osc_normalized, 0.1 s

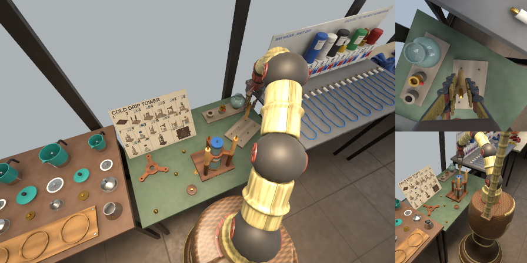R 610 -415 150, 0 0 -100, -86 -51 0, 20. Base. Head -23 55. Camera 47 156 962, 53 -22 -82, -39 -92 0

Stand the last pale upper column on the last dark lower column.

[-0.043, 0.117, 0.084, 0.001, -0.001, -0.028, 0.85, 0.000, 0.000, 0.000, 0.000, 0.000]
